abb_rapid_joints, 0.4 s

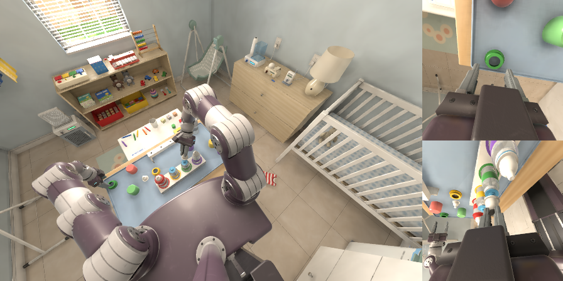R joints -2 35 46 73 32 50 28, 396 -83 208, -32 40 -86, -79 -62 0, 12. L joints 25 95 -17 63 0 38 -106, 532 407 79, 1 1 -100, -99 -14 -1, 58. Torso joints 863. Base. Camera 1 -36 945, 45 -26 -85, -50 -87 0
T_ROB_R: MoveAbsJ [-2.5,35.2,45.5,72.8,32.5,50.4,27.9], vmax, fine, tool0;
T_ROB_R: g_MoveTo 11.7;
T_ROB_L: MoveAbsJ [24.8,94.9,-16.7,62.9,-0.3,38.3,-106.5], vmax, fine, tool0;
T_ROB_L: g_MoveTo 58.4;
Set_torso [863.2];
Set_base [0.0,0.0,0.0];

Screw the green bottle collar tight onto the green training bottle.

T_ROB_R: MoveAbsJ [-3.6,34.8,46.8,73.6,34.0,48.6,27.2], vmax, fine, tool0;
T_ROB_R: g_MoveTo 9.6;
T_ROB_L: MoveAbsJ [24.8,96.6,-16.4,61.1,-0.3,38.0,-106.4], vmax, fine, tool0;
Set_base [-0.2,0.1,0.0];
